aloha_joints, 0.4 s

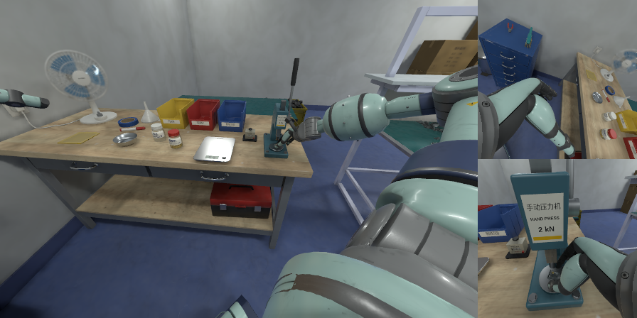R joints 2 110 -31 103 42 -25 130, 509 -618 51, 52 24 -82, 44 -90 1, 18, tips 15 25 125, 15 70 126, 6 45 71, -10 40 64. L joints 112 35 -71 121 -105 103 -13, 502 66 341, 54 -61 -57, -48 -79 39, 96, tips 15 12 123, 21 -106 124, 4 -106 125, -13 -107 122. Torso joints 271. Camera 115 -56 433, 63 -52 -58, -63 -78 1
[1.962, 0.613, -1.238, 2.104, -1.831, 1.791, -0.230, 1.00, 0.015, 0.012, 0.123, 0.021, -0.106, 0.124, 0.004, -0.106, 0.125, -0.013, -0.107, 0.122, 0.027, 1.917, -0.541, 1.792, 0.741, -0.435, 2.267, 0.18, 0.015, 0.025, 0.125, 0.015, 0.070, 0.126, 0.006, 0.045, 0.071, -0.010, 0.040, 0.064, 0.271]

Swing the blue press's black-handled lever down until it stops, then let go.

[1.962, 0.613, -1.238, 2.105, -1.831, 1.791, -0.229, 1.00, 0.015, 0.012, 0.123, 0.021, -0.106, 0.124, 0.004, -0.106, 0.125, -0.013, -0.107, 0.122, 0.045, 1.938, -0.565, 1.797, 0.754, -0.420, 2.267, 0.31, 0.015, 0.016, 0.124, 0.015, 0.077, 0.125, 0.006, 0.044, 0.074, -0.010, 0.040, 0.066, 0.271]
